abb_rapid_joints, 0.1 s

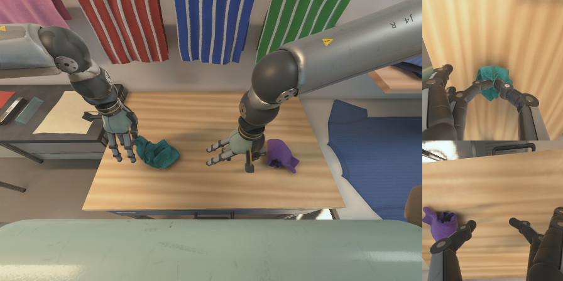R joints 117 26 -110 136 -68 12 107, 354 -95 924, 0 0 -100, -1 100 0, 60, tips 0 -40 145, 23 102 129, 0 38 146, -23 102 129. L joints 121 54 -120 126 -77 12 -25, 427 272 923, -1 0 -100, 100 -6 -1, 0, tips 0 11 143, 23 -77 145, 0 -6 142, -23 -78 145. Torso joints 677. Base. Head 0 57. Camera 124 1 1390, 54 0 -84, 0 -100 0
T_ROB_R: MoveAbsJ [117.3,26.4,-109.7,136.1,-67.8,11.6,107.4], vmax, fine, tool0;
T_ROB_R: g_MoveTo 60.1;
T_ROB_R: Set_thumb [0.0,-39.7,144.7];
T_ROB_R: Set_index [23.0,102.3,129.5];
T_ROB_R: Set_middle [0.0,38.0,146.4];
T_ROB_R: Set_ring [-23.0,102.4,129.4];
T_ROB_L: MoveAbsJ [120.6,54.3,-120.0,126.0,-76.5,12.0,-25.3], vmax, fine, tool0;
T_ROB_L: g_MoveTo 0.0;
T_ROB_L: Set_thumb [0.0,10.8,142.7];
T_ROB_L: Set_index [23.0,-77.2,144.8];
T_ROB_L: Set_middle [0.0,-6.2,142.2];
T_ROB_L: Set_ring [-23.0,-78.1,145.1];
Set_torso [677.2];
Set_base [0.0,0.0,0.0];
Set_head [0.1,57.4];

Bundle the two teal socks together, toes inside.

T_ROB_R: g_MoveTo 60.6;
T_ROB_R: Set_thumb [0.0,-39.5,144.7];
T_ROB_R: Set_index [23.0,102.5,129.3];
T_ROB_R: Set_middle [0.0,38.4,146.4];
T_ROB_R: Set_ring [-23.0,102.5,128.9];
T_ROB_L: MoveAbsJ [119.8,52.1,-118.9,127.0,-75.8,11.8,-24.7], vmax, fine, tool0;
T_ROB_L: Set_thumb [0.0,-13.8,128.5];
T_ROB_L: Set_index [23.0,-77.3,144.7];
T_ROB_L: Set_middle [0.0,25.8,120.2];
T_ROB_L: Set_ring [-23.0,-78.3,144.6];
Set_base [0.0,-0.1,0.0];
Set_head [0.1,57.3];
